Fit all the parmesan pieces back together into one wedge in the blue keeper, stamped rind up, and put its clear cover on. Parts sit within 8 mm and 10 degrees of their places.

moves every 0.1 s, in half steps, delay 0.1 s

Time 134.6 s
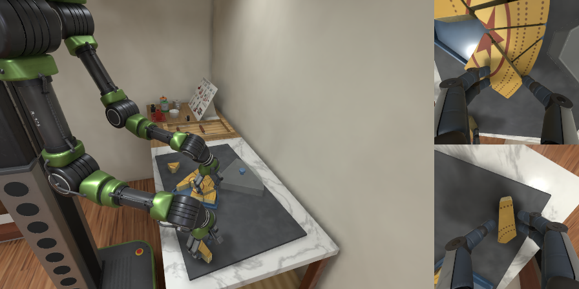C530 R493665363500600500430500428037t500472645i512527647m488526646e399600374 L496659429498600499593503538052t500535645i512466647m488465646e404588460

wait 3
R497500501t500504500i500495500m500495500 L499500502t500495499i500504499m500504499
R497502501 Lt500499500i500501500m500501500
Ri500494500m500495500 Lt500502500i500498500m500498500
Rt500504500i500494500m500495500 Lt500503500i500497500m500497500
Rt500504501i500494500m500495500 L496498502t500504500i500496500m500496500
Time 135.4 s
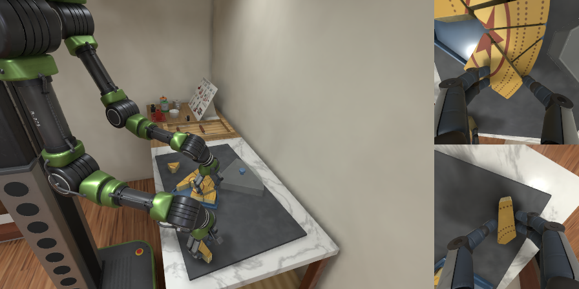C530 R493665362500600500430500428029t500476645i512522647m488522646e399600374 L496659429498600499593503538054t500536645i512465647m488464646e404587460

Ri500494500m500495500 Lt500505500i500495500m500496500
Rt500501500i500499500m500499500 L496494502
Rt500504498i500497498m500497498 L496484502500496500500
Rt500508496i500494497m500494497 L490470508501482498500
Rt500510496i500492497m500492497 L483458515499460497500
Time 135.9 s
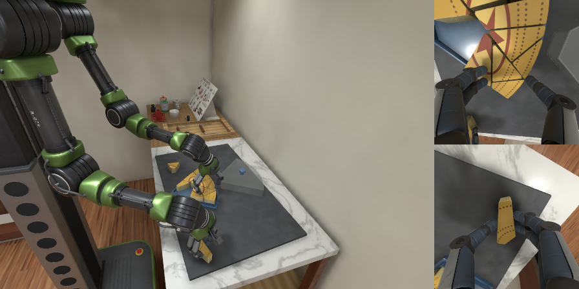C530 R493665362500600500430500428025t500477646i512519647m488520647e399600374 L496658429498600499592503538064t500541645i512460647m488460646e404588461

L470462528496430492500
L462474540492404487500
L455486547488388482500
R497494501 L453492550484382480500
R497482501 L453494550478380478500
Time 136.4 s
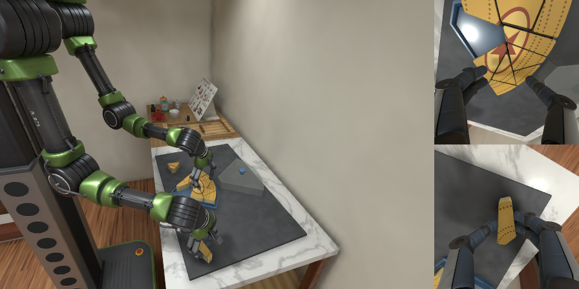C530 R493666362500600500430500428023t500479645i512518646m488520646e399600374 L490653434505600495564501577065t500542645i512460647m488460646e399590462

R497466505 L453494550474380478500
R490448522501496498500 L451496549469382477500
R479438546501492498500 L451494549465384477500
R464442584500486500500 L451496549461384479500
R452456617500482500500 L453496550456386480500
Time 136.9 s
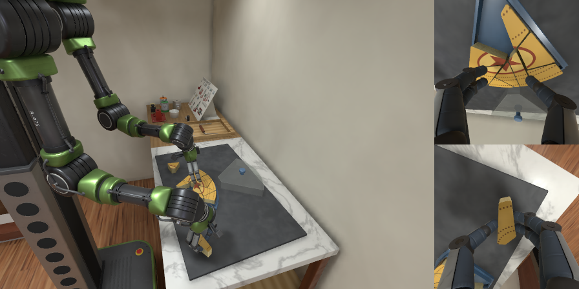C530 R492659365500600500432500427023t500479645i512518646m488520646e396600375 L482652444528595489486515598065t500542645i512460647m488460646e389595469

R442470639500476500500 L453496550451388484500
R438480648500472500500 L453496550447388486500
R437486650502470501500 L453500550447388494500
R437488650502468501500 L454506549444388501500
R438492646502468501500 L454510549446388510500
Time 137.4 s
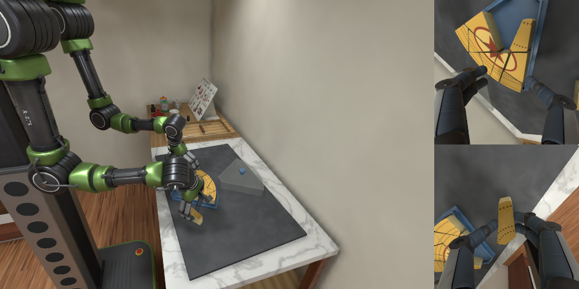C530 R482652392500600499444500417023t500479645i512518646m488520646e386599375 L473651454548587488427547549065t500542645i512460647m488460646e376599477

R441494641503468499500 L455510547447388518500
R446502625503472499500 L456512545450390525500
R455506609503476499500 L456512545453390531500
R466512585502482501500 L457512544458388535500
R475512563502488501500 L459512545461388537500
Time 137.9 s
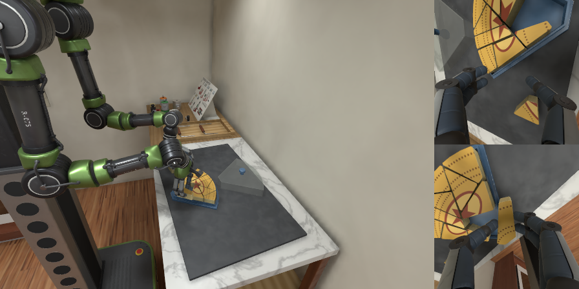C530 R471652419500600500463500407023t500479645i512518646m488520646e384599371 L464653464544589494415540465065t500542645i512460647m488460646e368600480

R482510541502492501500 L460510543467386536500
R487506523 L460512543470384535500
R492502512 L459512540475386534500
L462510540480390530500
L465508535486402529500
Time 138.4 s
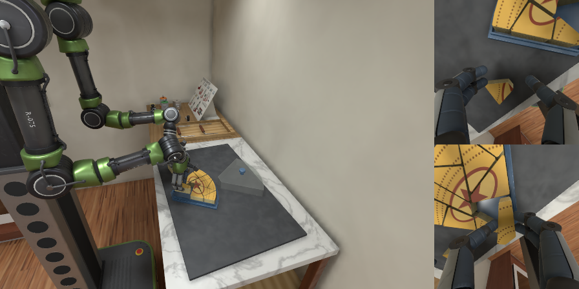C530 R468654428500600500469500405023t500479645i512518646m488520646e386599371 L456656473523597499465508407065t500542645i512460647m488460646e363600481

L471508529491416525500
L478506522495436523500
L485504516497452519500
L491502511497470515500
L494502506499482509500
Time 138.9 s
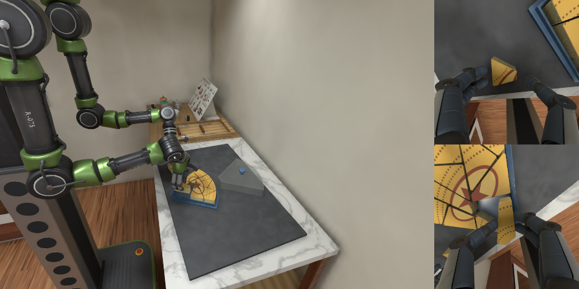C530 R467654428500600500469500405023t500479645i512518646m488520646e386599371 L450658479505600500520499402065t500542645i512460647m488460646e359600480

L496500502
L497500501501496503500
L496498499
hold
hold
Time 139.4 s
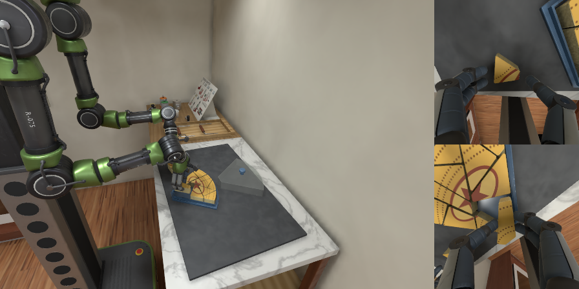C530 R467654428500600500469500405023t500479645i512518646m488520646e386599371 L450658480500600500528500404065t500542645i512460647m488460646e360600481

hold
R499500497498500499500 L498502499t500498500i500502500m500502500
R499502497497498501500 L501506498t500494500i500504500m500504500
R499504497 L501508498t500498500i500501500m500502500
R499506497497498501500 L501510498t500494500i500505500m500505500
R499510497 L499510497t500501500i500500499m500499500
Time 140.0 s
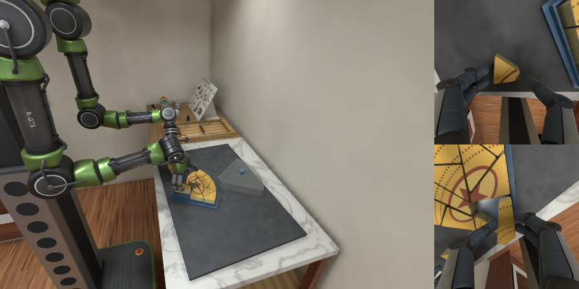C530 R468655428499600499469499405023t500479645i512518646m488520646e386599371 L450659480500600500528500404059t500538645i512462647m488462646e360600481

R498510499 L498512499i500499500m500499500
R498512499 L498512499i500498500
R498512499 L498512499
R498512499 L498510499
R498512499 L498510499
